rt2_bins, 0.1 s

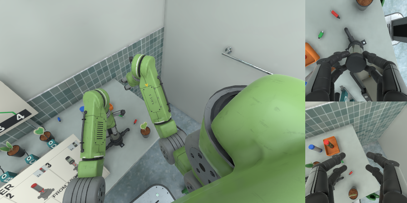R 578 -270 287, 56 -8 -82, -14 -99 0, 50, tips 19 -33 147, 18 33 147, -18 33 147, -18 -33 147. L 483 -63 141, -1 0 -100, -96 29 1, 30, tips 19 22 145, 18 -23 146, -18 -24 146, -18 22 145. Base. Camera 95 -45 817, 49 -35 -80, -58 -81 0

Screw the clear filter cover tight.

0 128 128 128 128 128 128 153 128 128 128 128 128 128 128 128 128 128 128 128 128 128 128 127 127 125 227 128 129 128 128 128 128 128 128 128 128 128 128 128 128 128
